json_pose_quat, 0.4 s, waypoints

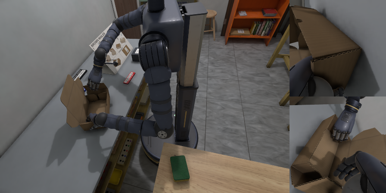R 478 -15 891, 43 -6 -90, 2 100 -6, 32, tips 15 20 124, 21 67 125, 4 69 125, -12 70 122, -28 69 109. L 488 232 783, 68 22 -70, -13 98 18, 5, tips 13 -38 122, 20 -59 123, 4 -57 124, -12 -55 120, -27 -60 109. Base. Camera 53 734 1583, 10 -67 -73, -99 -2 -12
{"right": {"position": [0.478, -0.015, 0.891], "rotation": [0.218, 0.004, 0.975, -0.032], "gripper": 0.032, "thumb": [0.015, 0.020, 0.124], "index": [0.021, 0.067, 0.125], "middle": [0.004, 0.069, 0.125], "ring": [-0.012, 0.070, 0.122], "little": [-0.028, 0.069, 0.109]}, "left": {"position": [0.488, 0.232, 0.783], "rotation": [0.375, -0.026, 0.920, 0.107], "gripper": 0.005, "thumb": [0.013, -0.038, 0.122], "index": [0.020, -0.059, 0.123], "middle": [0.004, -0.057, 0.124], "ring": [-0.012, -0.055, 0.120], "little": [-0.027, -0.060, 0.109]}, "base": [0.000, 0.000, 0.000]}

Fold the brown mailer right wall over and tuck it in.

{"right": {"position": [0.488, -0.036, 0.886], "rotation": [0.221, 0.036, 0.974, 0.018], "gripper": 0.036, "thumb": [0.015, 0.019, 0.124], "index": [0.021, 0.069, 0.125], "ring": [-0.012, 0.071, 0.122], "little": [-0.028, 0.073, 0.109]}, "left": {"position": [0.488, 0.231, 0.776], "rotation": [0.383, -0.020, 0.918, 0.101], "gripper": 0.000, "thumb": [0.014, -0.058, 0.114], "index": [0.020, -0.051, 0.120], "middle": [0.004, -0.053, 0.123]}}
